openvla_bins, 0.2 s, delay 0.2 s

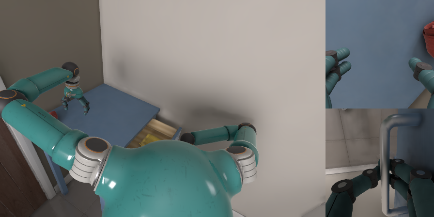R 48 320 974, -31 70 64, -84 -52 15, 0, tips 0 1 142, 12 6 146, -12 6 146. L -472 6 910, -19 79 58, -98 -19 -6, 87, tips 0 53 145, 12 -52 147, -12 -52 147. Base. Camera 1530, 16 -78 -60

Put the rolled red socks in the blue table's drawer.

128 128 128 128 128 128 0 128 128 128 128 128 128 128 128 128 96 124 122 137 95 100 177 128 128 128 128 128 128 128 128 128 128 128 128
